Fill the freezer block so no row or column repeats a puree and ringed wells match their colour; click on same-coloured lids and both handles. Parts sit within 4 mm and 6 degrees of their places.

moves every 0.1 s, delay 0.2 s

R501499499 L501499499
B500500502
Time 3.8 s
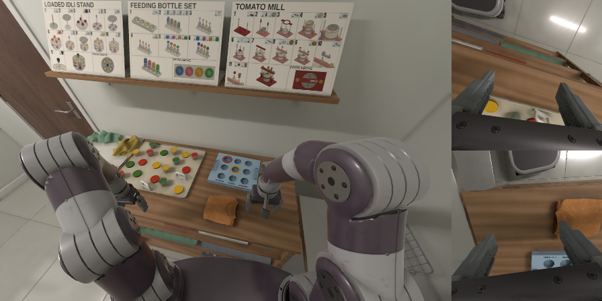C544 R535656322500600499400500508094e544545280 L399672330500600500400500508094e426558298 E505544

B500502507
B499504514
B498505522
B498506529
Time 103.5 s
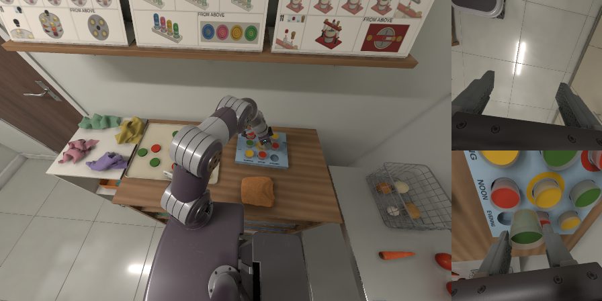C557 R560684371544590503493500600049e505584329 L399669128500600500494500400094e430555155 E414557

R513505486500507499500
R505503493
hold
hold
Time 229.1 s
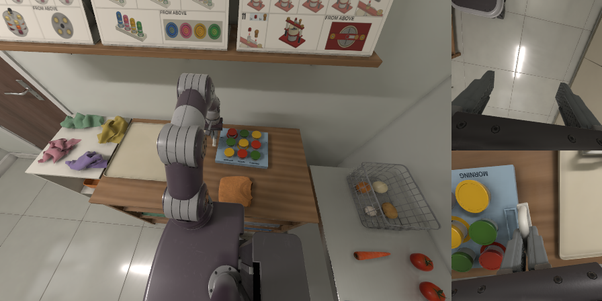C557 R488684386499600500400499508010e482576341 L399668128500600500494500400094e431555155 E414557

R506507502
hold
R500499500500500500500
hold
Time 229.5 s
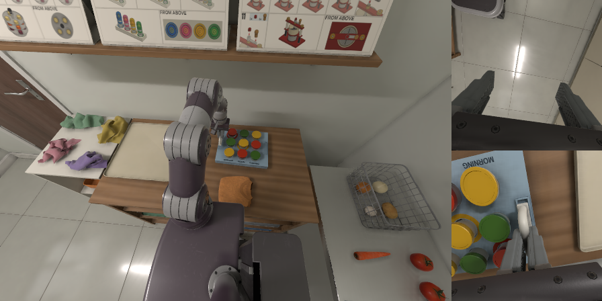C557 R493688389500600500401500514010e484579343 L399668128500600500494500400094e431555155 E414557

hold
hold
hold
R499499498
hold
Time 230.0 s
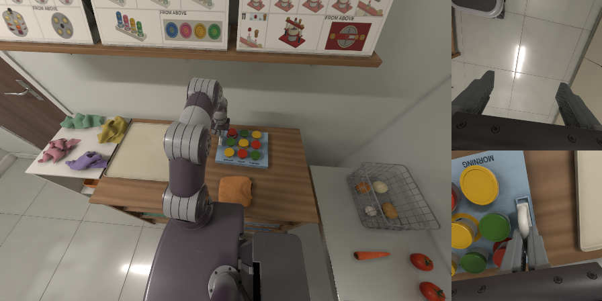C557 R493688389500600500401500514010e484579343 L399668128500600500494500400094e431555155 E414557

hold
hold
R500506499498500496500
R500513499496500493500
R499512499497500495500
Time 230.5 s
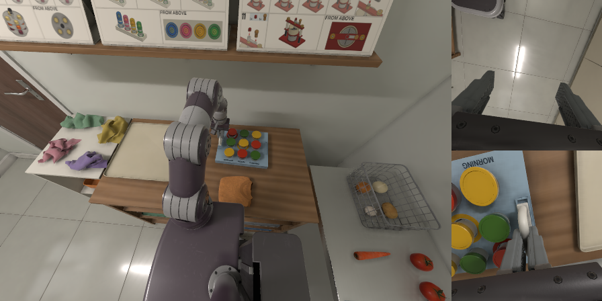C557 R493688389501600500401501514010e483580344 L399668128500600500494500400094e431555155 E414557

R499507500499500498500
R500504499
R500503499
R499502501
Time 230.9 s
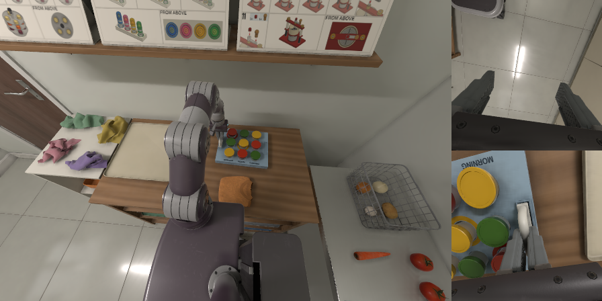C557 R492693389507600496401507514010e482583345 L399668128500600500494500400094e431555155 E414557

R498501502
R500500501502500503500
R501501499503500505500
R502501498503500505500
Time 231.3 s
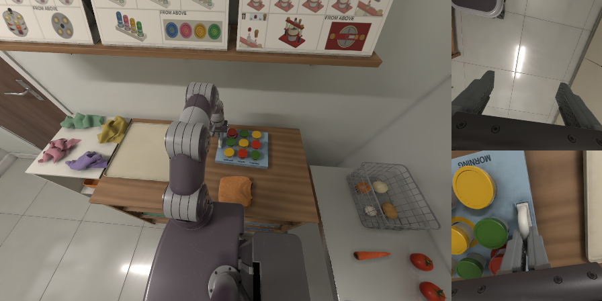C557 R492694389507600496401507514010e482584346 L399668128500600500494500400094e431555155 E414557

R502501498502500503500
R501501498
hold
hold
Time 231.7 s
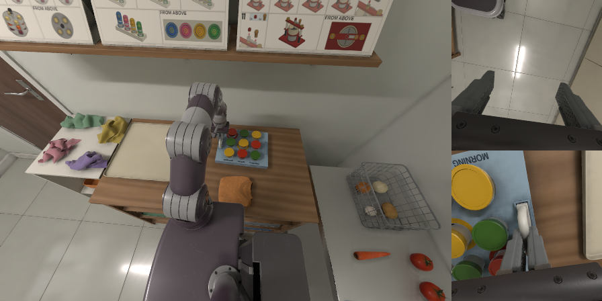C557 R493694389501600500401501514010e484584345 L399668128500600500494500400094e431555155 E414557

hold
R500503499
R500506499
R500507499
R500509499
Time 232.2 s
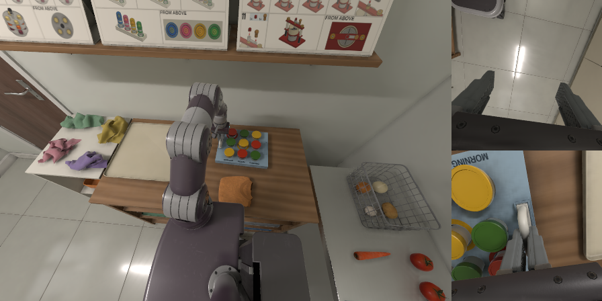C557 R493695389500600500401500514010e484584346 L399668128500600500494500400094e431555155 E414557

R500509499500500500500
R500507499
R500502499
R500497499
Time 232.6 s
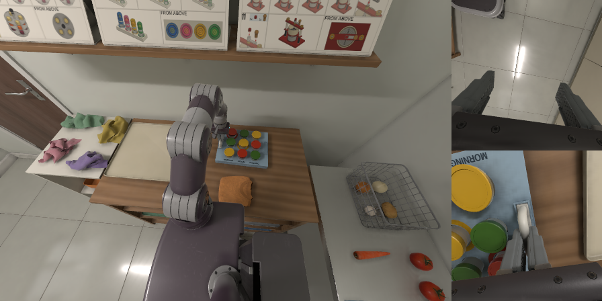C557 R493696390500600500401500514010e485585346 L399668128500600501494501400094e431555156 E414557

R500496499
hold
hold
R500498498
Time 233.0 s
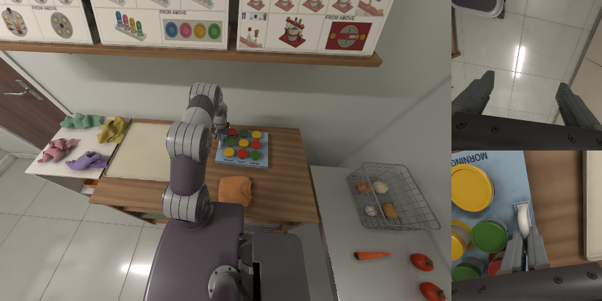C557 R493695388500600500401500514010e484584345 L399667128500600500494500400094e431555154 E414557

hold
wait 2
R500499499
hold
hold
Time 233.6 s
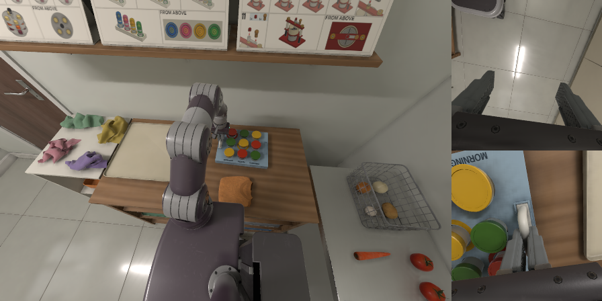C557 R493695389500600500401500514010e484584345 L399668128500600500494500400094e431555155 E414557

hold
R500499499500500500511
hold
hold
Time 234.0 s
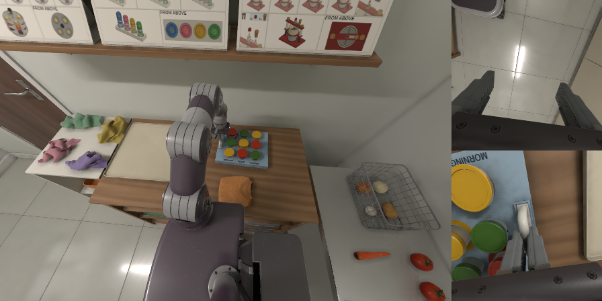C557 R493695389500600500401500514022e484584345 L399668128500600500494500400094e431555155 E414557

R500489499
R499474499500499500500
R493471496500494500500
R485480490500487500508
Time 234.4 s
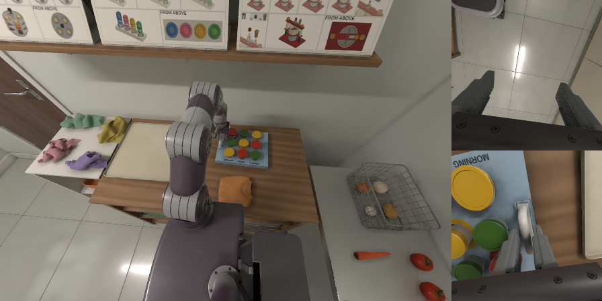C557 R493690389500600500401500513021e484580343 L399668128500600500494500400094e431555155 E414557

R479489488500483500500
R478494488499482500500
R478497489499482500500
R478499488500481500500
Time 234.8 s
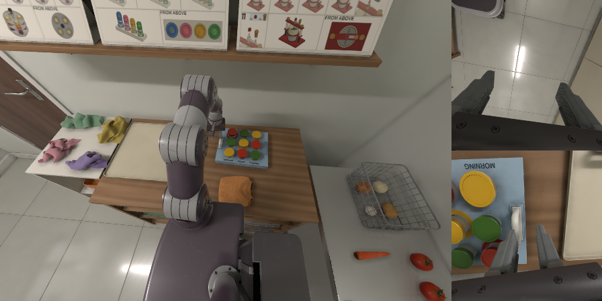C557 R486685385500600501400500495029e481575341 L399668128500600500494500400094e431555155 E414557

R478499488500481500500
R478499488500482500500
R478499488499482500500
R479499488499482501500
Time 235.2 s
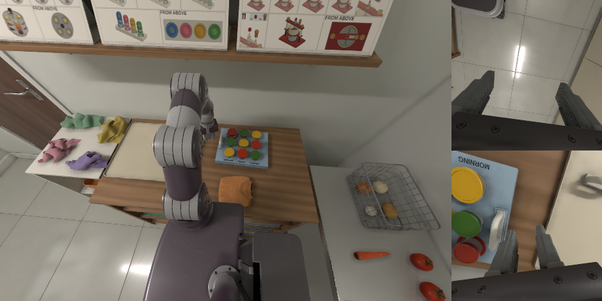C557 R477684381501600501405501467029e475572338 L399668128500600500494500400094e431555155 E414557

R479499488500482501500
R478499488500482500500
R478500488500482500500
R478500488500481500500
